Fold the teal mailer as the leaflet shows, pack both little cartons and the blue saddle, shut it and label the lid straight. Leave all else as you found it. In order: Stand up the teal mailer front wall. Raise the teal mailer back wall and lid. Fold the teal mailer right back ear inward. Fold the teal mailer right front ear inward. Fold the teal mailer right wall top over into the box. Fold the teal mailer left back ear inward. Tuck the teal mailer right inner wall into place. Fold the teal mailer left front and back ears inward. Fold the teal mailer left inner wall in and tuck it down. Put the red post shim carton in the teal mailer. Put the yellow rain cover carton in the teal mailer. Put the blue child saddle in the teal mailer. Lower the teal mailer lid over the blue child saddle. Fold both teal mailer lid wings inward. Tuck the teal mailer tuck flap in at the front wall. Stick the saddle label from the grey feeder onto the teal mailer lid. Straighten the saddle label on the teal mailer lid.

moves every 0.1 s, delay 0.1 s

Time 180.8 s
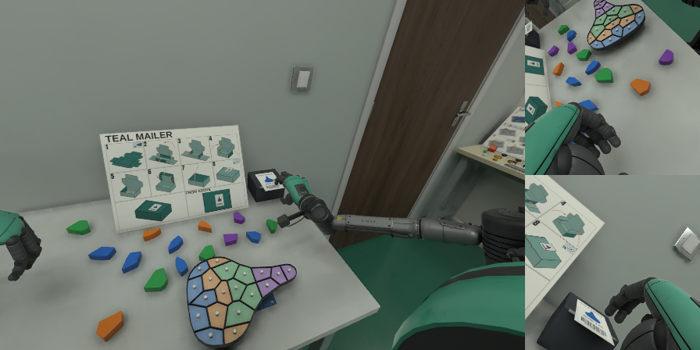C532 R523612405473568569476426563043t515519624i524577625m506576625r490540565l479539559e599557308 L389594313481596481413474457031t515476624i521431626m504430626r487430622l473428609e391551234 E468526

R497508510510500503500t500504500i500495500m500495500
R496507511509500503500t500504500i500495500m500495500
R496505512507500503500t500504500i500495500m500495500
R495503513506500502500t500504500i500495500m500496500
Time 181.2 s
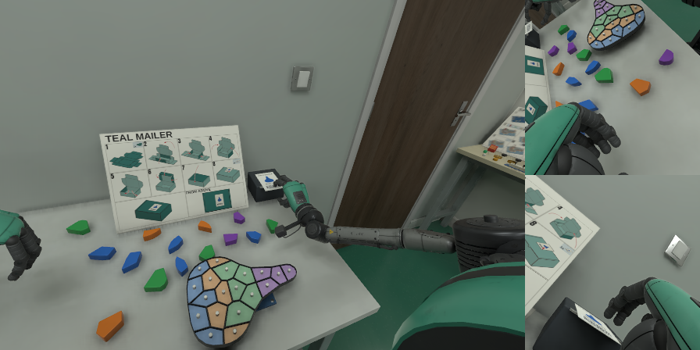C532 R521616409469556577480417552036t515521624i524572626m506572625r490540566l478539560e593564311 L389594313481596481413474457031t515476624i521431626m504430626r487430622l473428609e391551234 E468526

R495501513504500502500t500504500i500495500m500495500
R495500513t500504500i500495500m500496500
R497500510t500502500i500498500m500499500
Rt500507498i500496499m500497499r500500499l501500499
